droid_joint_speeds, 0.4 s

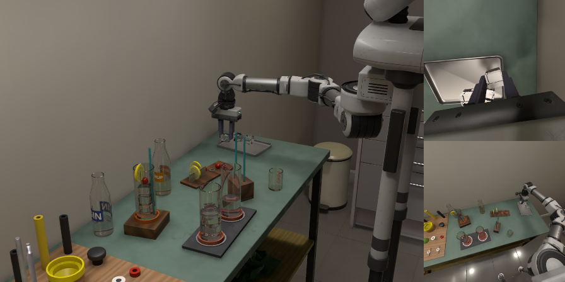R joints 59 88 -90 72 -92 89 -78, 816 -239 891, 0 1 -100, 100 1 0, 33. Torso joints 652. Base. Camera -78 1536 1701, 44 -81 -39, -88 -47 -1

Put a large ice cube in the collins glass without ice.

[-0.02, 0.19, 0.14, 0.18, 0.16, 0.18, 0.21, 0.77, 0.000, 0.000, 0.000, 0.000]
